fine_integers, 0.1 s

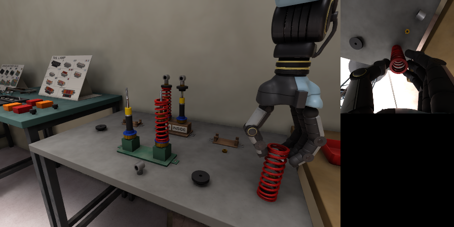R 580 -341 135, 0 -1 -100, 18 -98 1, 41, tips 0 -30 175, 30 27 177, 0 34 178, -30 28 177. Camera 141 -244 343, 89 35 -30, 37 -93 0
58009,-34099,13458,31214,2906,-54,4095,0,-3011,17488,3034,2739,17722,0,3414,17844,-3034,2768,17711

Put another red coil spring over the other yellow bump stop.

57928,-33802,14644,31219,2902,-56,2606,0,-2155,17261,3034,2430,17641,0,2341,17644,-3034,2467,17631
